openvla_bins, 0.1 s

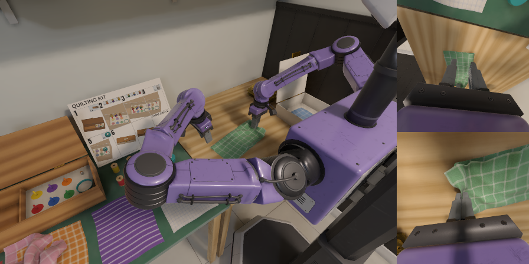R 297 -38 1038, -2 76 64, -77 40 -49, 4. L 31 20 810, 27 59 77, -57 -54 62, 30. Base. Camera 717, -2 -74 -67

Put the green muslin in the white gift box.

126 124 121 128 128 128 10 128 128 128 128 128 128 81 128 128 128
